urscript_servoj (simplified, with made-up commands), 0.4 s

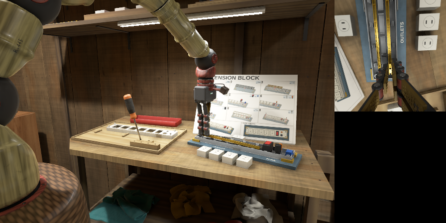R joints 6 29 27 70 0 53 -98, 708 -77 861, 0 0 -100, -100 -3 0, 6. Torso joints 140. Base. Camera -48 -530 1130, 74 64 -21, 65 -76 -2
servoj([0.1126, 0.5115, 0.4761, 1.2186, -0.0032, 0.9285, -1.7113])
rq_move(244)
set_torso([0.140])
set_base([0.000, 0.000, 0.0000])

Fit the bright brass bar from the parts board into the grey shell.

servoj([0.1151, 0.5153, 0.4842, 1.2223, 0.0040, 0.9089, -1.7249])
rq_move(255)
